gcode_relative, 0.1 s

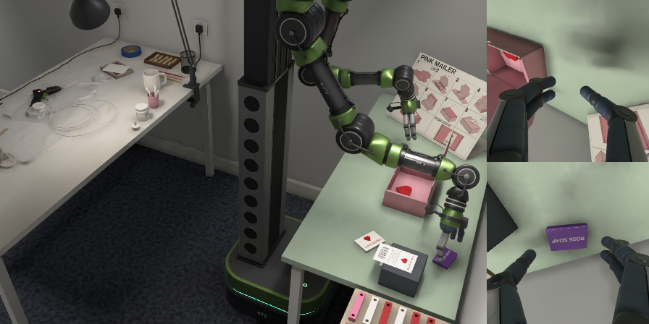R 640 -275 858, 14 0 -99, 24 97 3, 100, tips 0 -59 146, 12 58 147, -12 58 147. L 404 235 895, 36 -39 -85, 1 91 -42, 37, tips 0 28 145, 12 -26 147, -12 -27 147. Base. Camera 598 -1575 2052, -37 71 -60, 89 46 0

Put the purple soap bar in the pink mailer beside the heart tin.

T1 G91 G1 X-0.1 Y0.1 Z-7.0 A0.0 B0.0 C0.0 S92.0
T1 M100 (thumb) 0.0 2.2 0.0
T1 M100 (index) 0.0 -2.2 0.0
T1 M100 (middle) 0.0 -1.8 0.0
